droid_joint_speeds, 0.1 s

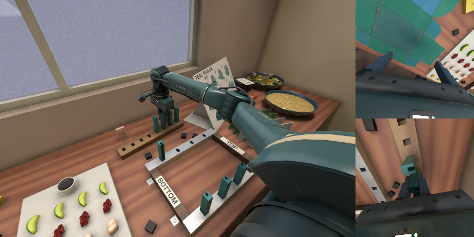R joints 74 39 -65 63 -108 97 -75, 582 -328 81, 0 0 -100, 100 8 0, 20. L joints 108 88 -89 115 -81 107 -134, 340 418 216, 0 0 -100, 30 -95 0, 110. Torso joints 396. Base. Camera 99 -52 489, 65 -48 -59, -60 -80 0

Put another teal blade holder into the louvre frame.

[0.15, 0.02, 0.03, 0.05, 0.05, 0.17, 0.03, 1.00, 0.00, 0.01, 0.00, 0.00, 0.00, 0.00, 0.00, 0.00, 0.001, 0.000, 0.000, 0.00]
